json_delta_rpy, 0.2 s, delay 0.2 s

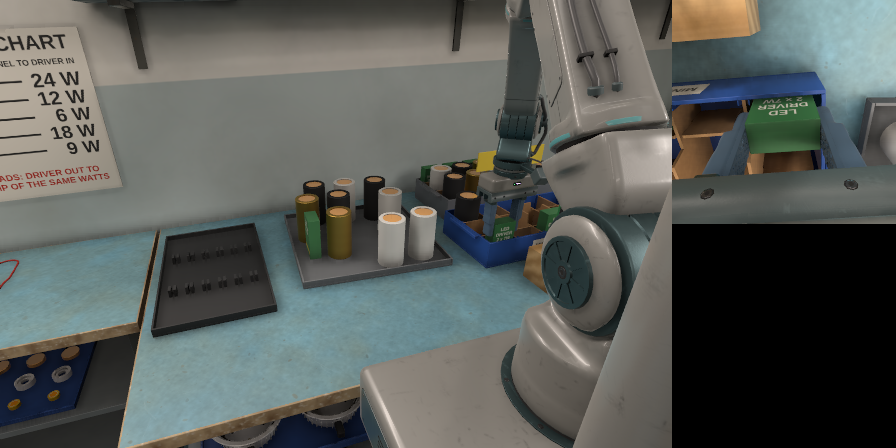R 467 -203 85, 0 0 -100, -3 100 0, 51. Base. Camera -161 333 486, 86 -24 -45, -28 -96 -3

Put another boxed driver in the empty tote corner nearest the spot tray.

{"arm": {"grip": 0.60}}
